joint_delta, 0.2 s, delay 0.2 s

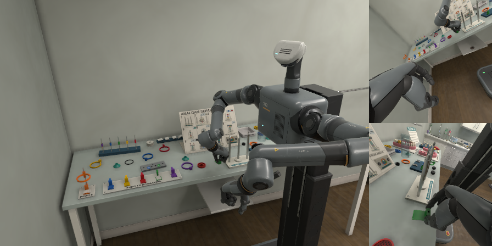R joints 21 73 -54 134 85 -101 -97, 265 -279 921, 0 -31 -95, -97 22 -7, 4, tips 16 32 123, 25 61 125, 6 44 64, -13 42 57. L joints 25 102 -27 120 128 -55 -49, 466 300 1107, -1 0 -100, -34 94 1, 16, tips 17 -23 124, 25 -68 124, 6 -43 75, -13 -40 67. Torso joints 767. Base. Camera 828 967 1754, -25 -88 -40, -95 30 -4

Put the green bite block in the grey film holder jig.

R507508586395619556603496t502510497i499490496m500500500r500500500 L500501500500501500500501t500501500i500500500m500500499r500500499 B500500500
